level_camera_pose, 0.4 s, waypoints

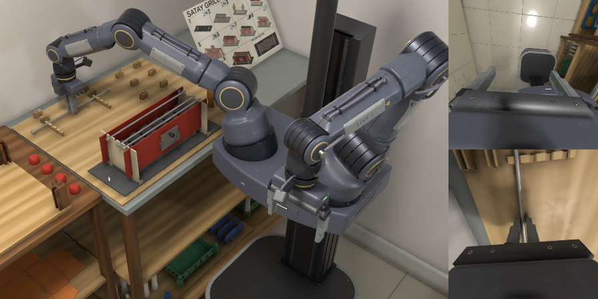R -494 1148 1568, 0 100 0, 77 0 -64, 12. L 167 902 833, 0 100 0, -77 0 64, 110. Base. Camera 1178, 1 64 76, 100 -2 0
R376787642500600500577500436012 L542726458500600500423500564110 B500500500

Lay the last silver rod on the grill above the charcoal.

R376787642501600500576500435000
